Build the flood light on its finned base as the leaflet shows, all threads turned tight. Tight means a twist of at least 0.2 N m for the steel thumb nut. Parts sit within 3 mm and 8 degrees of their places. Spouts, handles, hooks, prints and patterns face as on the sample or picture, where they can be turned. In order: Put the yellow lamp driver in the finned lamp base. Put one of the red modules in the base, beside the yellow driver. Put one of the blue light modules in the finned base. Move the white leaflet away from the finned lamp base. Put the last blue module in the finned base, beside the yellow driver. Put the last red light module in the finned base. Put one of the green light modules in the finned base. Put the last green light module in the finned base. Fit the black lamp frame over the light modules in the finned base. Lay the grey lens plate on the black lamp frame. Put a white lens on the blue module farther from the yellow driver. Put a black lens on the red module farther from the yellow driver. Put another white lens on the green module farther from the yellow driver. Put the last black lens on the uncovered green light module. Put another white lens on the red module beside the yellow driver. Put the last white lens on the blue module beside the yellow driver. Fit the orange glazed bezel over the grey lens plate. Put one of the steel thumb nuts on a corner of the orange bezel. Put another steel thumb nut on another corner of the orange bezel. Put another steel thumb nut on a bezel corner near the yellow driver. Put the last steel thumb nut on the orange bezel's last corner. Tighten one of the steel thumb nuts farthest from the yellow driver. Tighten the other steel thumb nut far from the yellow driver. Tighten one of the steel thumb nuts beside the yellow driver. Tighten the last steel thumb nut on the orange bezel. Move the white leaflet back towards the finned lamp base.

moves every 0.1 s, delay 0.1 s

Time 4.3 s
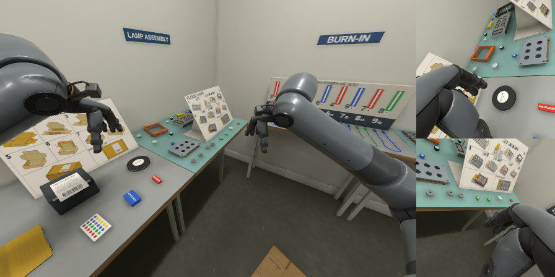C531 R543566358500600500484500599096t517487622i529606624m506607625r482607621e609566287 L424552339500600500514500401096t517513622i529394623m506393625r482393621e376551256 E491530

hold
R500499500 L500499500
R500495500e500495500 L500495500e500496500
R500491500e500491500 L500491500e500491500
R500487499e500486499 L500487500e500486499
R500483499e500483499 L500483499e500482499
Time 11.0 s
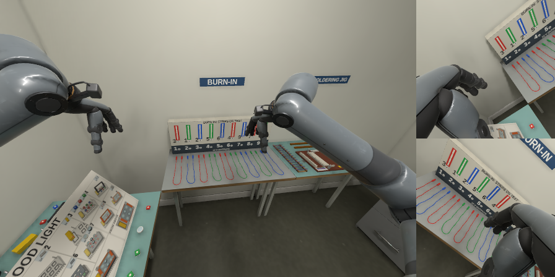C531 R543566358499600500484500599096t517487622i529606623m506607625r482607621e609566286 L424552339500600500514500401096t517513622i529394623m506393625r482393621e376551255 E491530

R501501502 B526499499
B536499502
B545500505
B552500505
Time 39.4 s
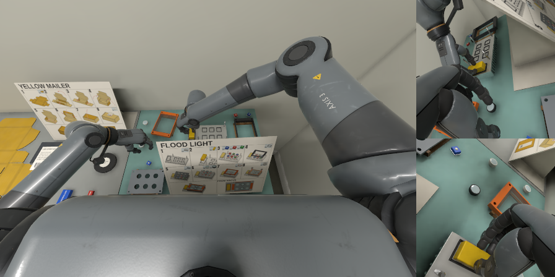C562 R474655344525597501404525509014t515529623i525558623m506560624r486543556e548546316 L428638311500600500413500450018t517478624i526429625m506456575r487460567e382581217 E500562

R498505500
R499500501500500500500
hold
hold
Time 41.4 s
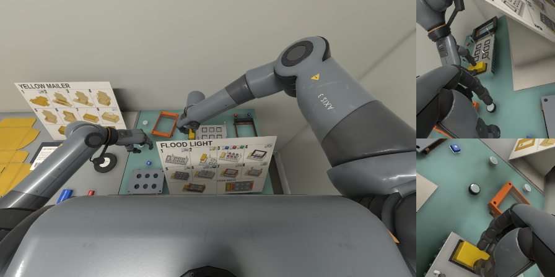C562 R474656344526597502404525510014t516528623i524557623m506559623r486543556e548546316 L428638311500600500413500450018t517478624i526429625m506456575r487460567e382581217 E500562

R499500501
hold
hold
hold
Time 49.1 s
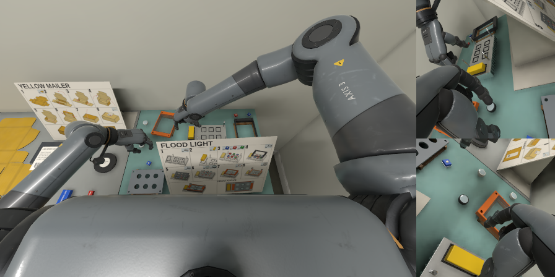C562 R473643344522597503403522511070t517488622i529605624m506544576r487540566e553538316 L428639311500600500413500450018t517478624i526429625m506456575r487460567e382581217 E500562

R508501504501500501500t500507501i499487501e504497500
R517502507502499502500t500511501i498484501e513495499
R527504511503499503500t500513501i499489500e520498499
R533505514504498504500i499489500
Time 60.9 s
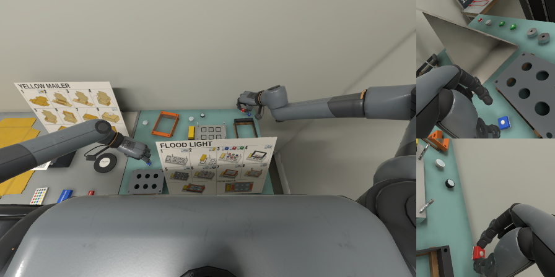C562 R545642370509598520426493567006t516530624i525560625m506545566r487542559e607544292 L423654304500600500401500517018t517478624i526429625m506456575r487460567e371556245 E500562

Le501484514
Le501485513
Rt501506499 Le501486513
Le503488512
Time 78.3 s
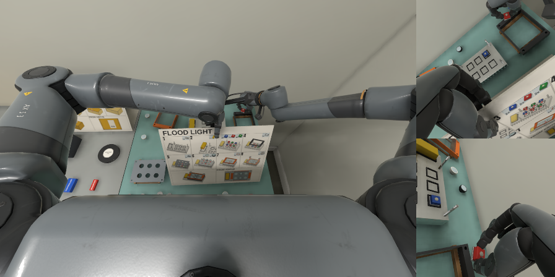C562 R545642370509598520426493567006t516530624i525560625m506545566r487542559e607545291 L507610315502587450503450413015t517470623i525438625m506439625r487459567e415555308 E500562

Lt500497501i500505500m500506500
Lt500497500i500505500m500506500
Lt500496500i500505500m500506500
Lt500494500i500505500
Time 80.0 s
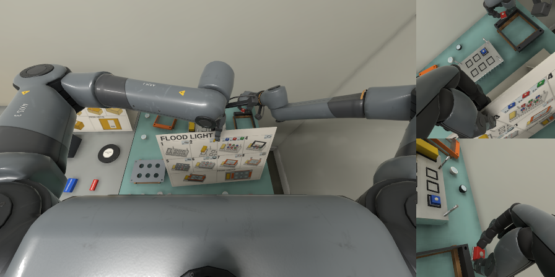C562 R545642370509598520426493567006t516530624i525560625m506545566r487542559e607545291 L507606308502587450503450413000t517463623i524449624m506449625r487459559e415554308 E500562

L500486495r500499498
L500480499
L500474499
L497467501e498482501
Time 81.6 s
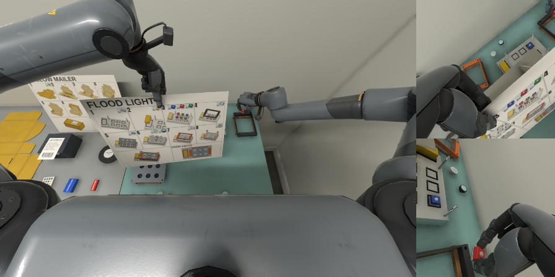C562 R545643370509598520426493567006t516530624i525560625m506545566r487542559e607546291 L460579323502587450503450413000t517463623i524449624m506450624r486458556e383538281 E500562

L450498498
L450499497
L450499497
L449499498
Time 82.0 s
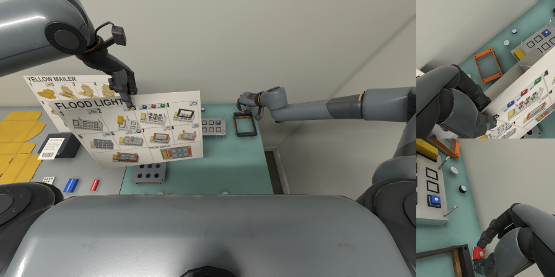C562 R545643370509598520426493567006t516530624i525560625m506545566r487542559e607546291 L437579323502587450503450413000t517463623i524449624m506450624r486458556e375530260 E500562

L450499498
L450499498e506480467
L450498498e507485473
L456498498
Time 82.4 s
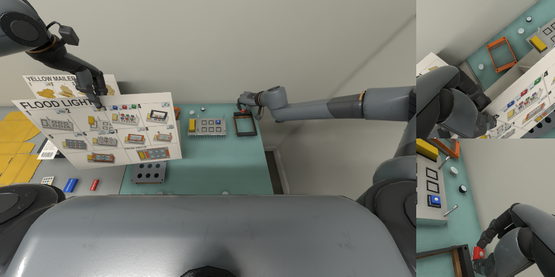C562 R545643370509598520426493567006t516530624i525560625m506545566r487542559e607545291 L415578322502587450503450413000t517463623i524449624m506450624r486458556e376517243 E500562

L467499499
L481500499
L492499500
hold
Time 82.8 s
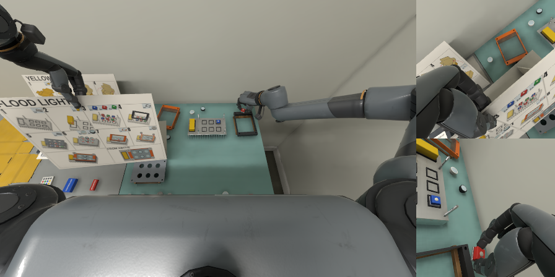C562 R545642370509598520426493567006t516530624i525560625m506545566r487542559e608545291 L402577321502587450504450413000t517463623i524449624m506451624r486458556e378514237 E500562

hold
hold
hold
L500499499
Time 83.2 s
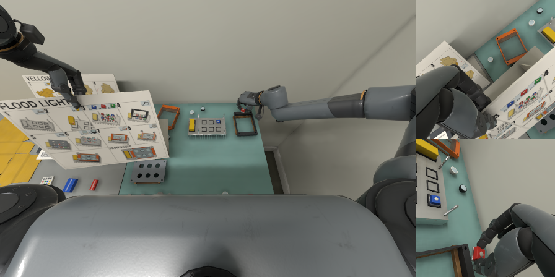C562 R545642370509598520426493567006t516530624i525560625m506545566r487542559e607545291 L402577322502587450504450413000t517463623i524449624m506450624r486458556e378513237 E500562

Lm500511495
L501499499
hold
hold
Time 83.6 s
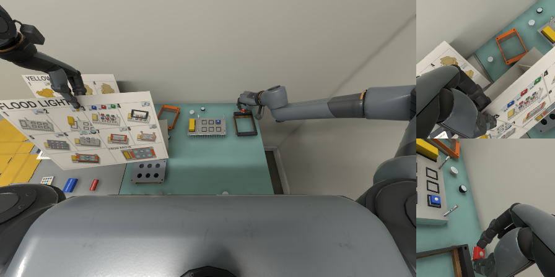C562 R545642370509598520426493567006t516530624i525560625m506545566r487542559e607545291 L402577321502587450504450413000t517463623i524449624m506450625r486458556e378513237 E500562

hold
R500492500
R497484499500499500500
R480484497501495500500
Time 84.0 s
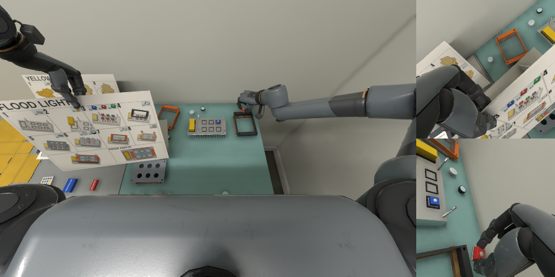C562 R545640370509598520426493567006t516530624i525560625m506545566r487542559e607543291 L402577321502587450504450413000t517463623i524449624m506451625r486458556e378513237 E500562

R461489494503490500500
R450498492504488500500
R446505492503487500500
R446510492503487500500
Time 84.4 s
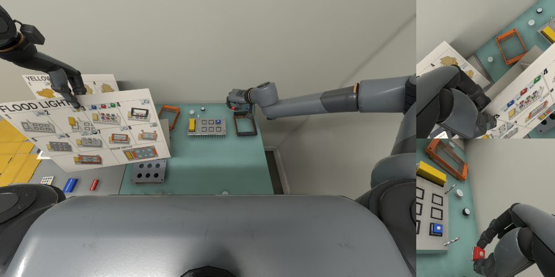C562 R528637367505597525417490555006t516530624i525560625m506545566r487542559e604542295 L402577321502587450504450413000t517463623i524449624m506450625r486458556e378513237 E500562

R445510492504487500500
R445511492505487499500t501508498
R447509492505488499500t501507499
R459507493504490499500t502507498e474511514 L500499499499500499500
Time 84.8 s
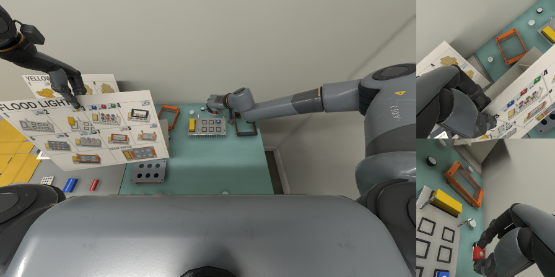C562 R503642364501595531408489537006t515530624i525560625m506545566r487542559e593550303 L402577321501587450504450413000t517463623i524449624m506450625r486458556e378513237 E500562

R471505495503493500500t502508498i499492497
R486502498t502507498i499493497m500500499r500500499
R497501499500499500500i500494498
Rm500499500r500500501
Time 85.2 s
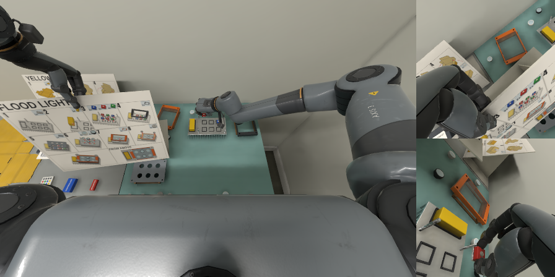C562 R493643363499594535405488529006t515530624i525560625m506545566r487542558e585554307 L402577321502586450503450414000t517463623i524449624m506450625r486458556e378513237 E500562

Rr500500501
Rt502506499 L500499500
hold
R501506499500500501500
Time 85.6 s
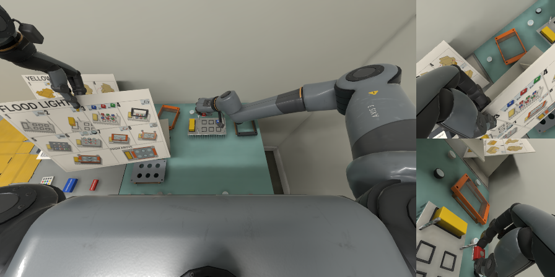C562 R493643363499594534405488528005t516530624i525560625m506544566r487542559e585554308 L402577321502586450503450414000t517463623i524449624m506450625r486458556e378513237 E500562

R501516498500499502500
R501523497500499503500
R502525497
R501522498
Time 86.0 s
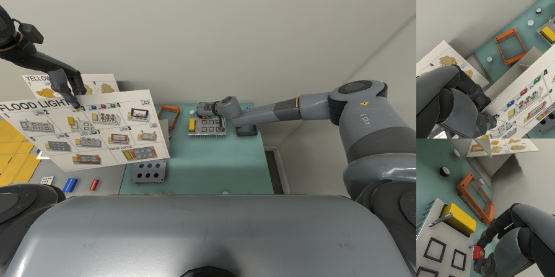C562 R493651362496594534405486528005t516530624i525560625m506544566r487542559e585561306 L402577321502586450503450414000t517463623i524449624m506450625r486458556e378513237 E500562

R500517499501500501500
R500511500
hold
Lt502474489m500511493
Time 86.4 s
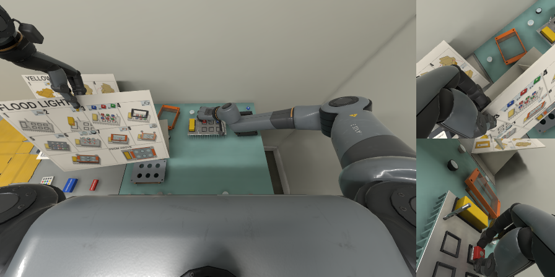C562 R493657362495594535405484527005t516530624i525560625m506544566r487542559e585570302 L402577321502586450503450414000t517463623i524449624m506450625r486458556e378513237 E500562

hold
hold
R500500499
R500501500
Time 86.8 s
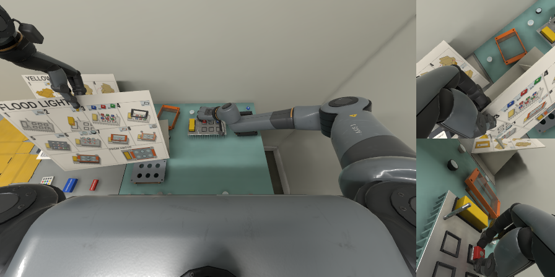C562 R493657362495594535405484527005t516530624i525560625m506544566r487542559e585571302 L402577321502586450503450414000t517463623i524449624m506450625r486458556e378513237 E500562

R500502500499499499500
R500502500
R500502500500500500500
R500503499
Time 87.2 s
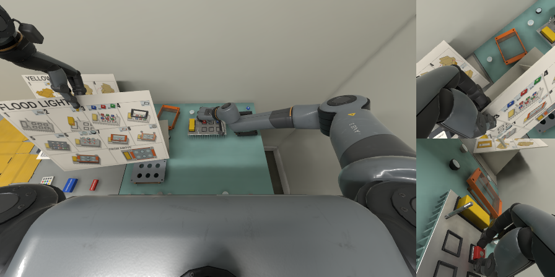C562 R493658362495594534405486527005t516530624i525560625m506544566r487542559e584570303 L402577321502586450503450414000t517463623i524449624m506450625r486458556e378513237 E500562

R500503499
Rt502507499i500493498
Rt502508498i499491497
Rt502509498i499490497m500501499r500500499
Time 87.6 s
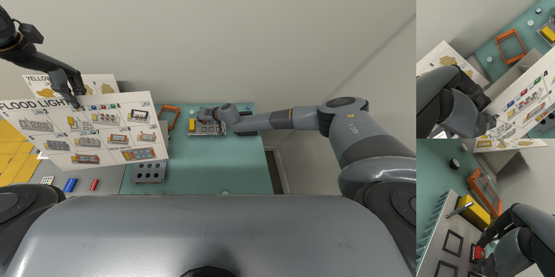C562 R493659362495594535405485527005t515531624i525560625m506544566r487542559e584571303 L402577321502586450503450414000t517463623i524449624m506450625r486458556e378513237 E500562

Rt503510497i499489496m500501498r500501498
R500501499t502505499i500495498m500500499r500500499
R500500499t501500500i500501500m500499501r500500501
Rt500499500
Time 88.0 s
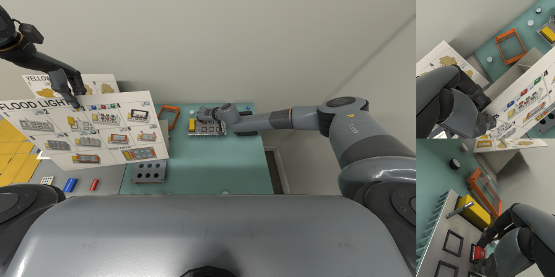C562 R493659362495594534405485527005t515531624i525560625m506544565r487542558e584571303 L402577321502586450503450414000t517463623i524449624m506450625r486458556e378513237 E500562

Rt500498500i500502500
Rt500497500i500502500
Rt500497500i500503500
Rt501495500i500503500
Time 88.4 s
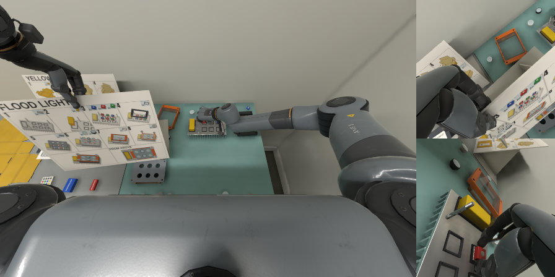C562 R493659362495594534405485527008t514529624i525563625m506544566r487542559e584571303 L402577321502586450503450414000t517463623i524449624m506450625r486458556e378513237 E500562

Rt501495500
R501495500t501492500i500504500m500500502r500499502
R501487500t502491500i500505500m500500505r500499504
R505475503t502496500m500500506r500499505
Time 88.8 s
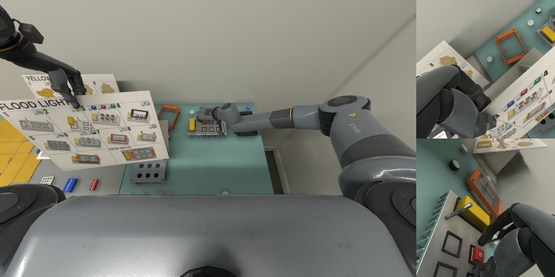C562 R493657362495594534405485527016t515523624i525567625m506544567r487542560e584570303 L402577321502586450503450414000t517463623i524449624m506450625r486458556e378513237 E500562

R514461506500499499500t501500500i500503500m500500506r500499505
R528463511
R543479517500499499500t500502500
R553496520m500500501r500500501
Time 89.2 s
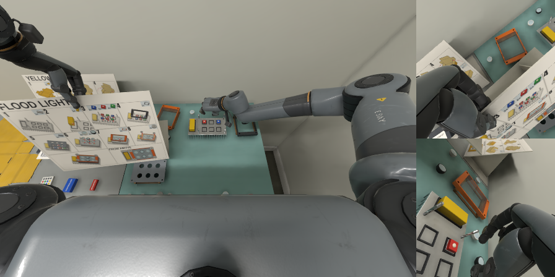C562 R502644365496594535404486526020t517521624i526571625m506543574r487540566e590556304 L402577321502586450503450414000t517463623i524449624m506450625r486458556e378513237 E500562

R555505522500499499500r500500501
R554511522499499498500
R553513522
R553512522500500498500
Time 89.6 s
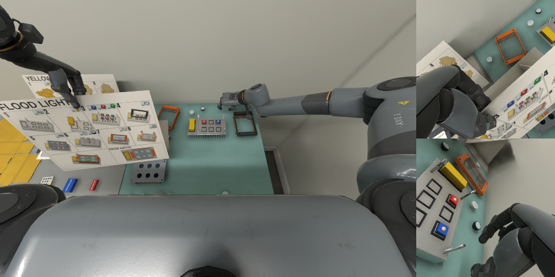C562 R525646375497594534404488525019t517522624i526571625m506543574r487540567e597554300 L402577321502586450503450414000t517463623i524449624m506450625r486458556e378513237 E500562

R554512521
R554512521500499499500
R554513521500499499500
R546510519500499499500
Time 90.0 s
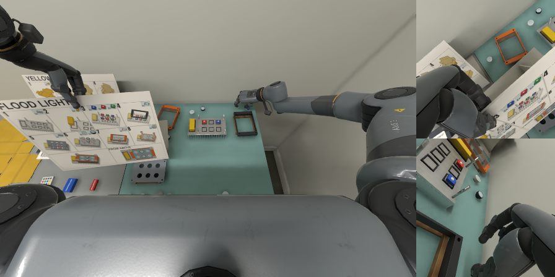C562 R549651385498594534403490524019t517522624i526571625m506543574r487540567e599558297 L402577321502586450503450414000t517463623i524449624m506450625r486458556e378513237 E500562

R534508514
R520504508500500499500
R508501503
hold
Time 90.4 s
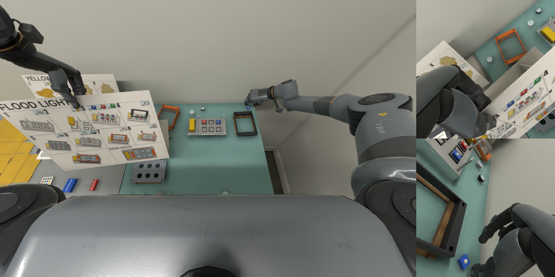C562 R562654390499594534403490523019t517522624i526571625m506543574r487540567e596563298 L402577321502586450503450414000t517463623i524449624m506450625r486458556e378513237 E500562

hold
hold
R501501497500508503500
R502501494499517508500
